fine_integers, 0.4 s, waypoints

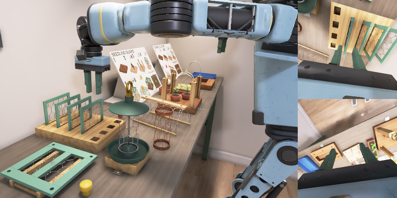R 330 -290 1121, 0 -1 -100, -1 100 -1, 66. L 529 486 1009, 0 -1 -100, 97 24 0, 29. Base. Camera -33 970 1225, 53 -79 -32, -82 -57 4
32991,-28983,112148,-184,31372,-86,6616,52922,48640,100907,19288,24759,-64,2854,0,0,0

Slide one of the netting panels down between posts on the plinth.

32988,-29015,112151,-187,31370,-87,6616,52666,50093,100811,19294,24778,-28,2854,-6,11,-1
